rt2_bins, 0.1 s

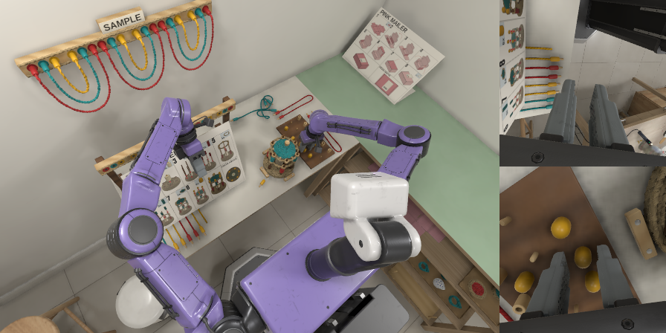R 421 -450 38, -1 0 -100, 34 94 0, 31. L 470 67 312, -50 1 -87, -87 2 50, 19. Base. Camera 122 215 1096, 31 -33 -89, -59 -80 9

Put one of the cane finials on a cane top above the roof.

0 128 128 128 128 128 128 170 128 128 128 128 128 128 205 128 128 128
